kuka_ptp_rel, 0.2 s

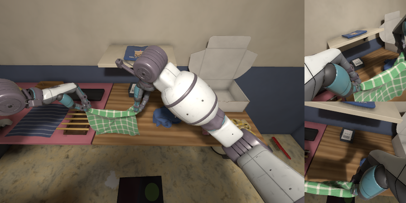R joints 65 17 -46 116 41 -115 87, 595 66 1068, -25 34 -91, 89 -28 -35, 0, tips 20 48 154, 31 62 155, 6 61 154. L joints 67 85 -62 126 69 -31 39, 594 295 1073, 13 -38 -92, -95 23 -23, 0, tips 21 -49 154, 31 -64 155, 6 -61 154. Torso joints 524. Base. Head 0 43. Camera 165 0 1504, 73 0 -68, 0 -100 0

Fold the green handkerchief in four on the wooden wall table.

R: PTP_REL {A1 2.69, A2 1.71, A3 -2.66, A4 -1.04, A5 6.68, A6 -0.16, A7 9.38}
L: PTP_REL {A1 -0.66, A2 1.08, A3 -0.30, A4 1.22, A5 -1.92, A6 1.24, A7 1.56}
L: GRIP(0.4)
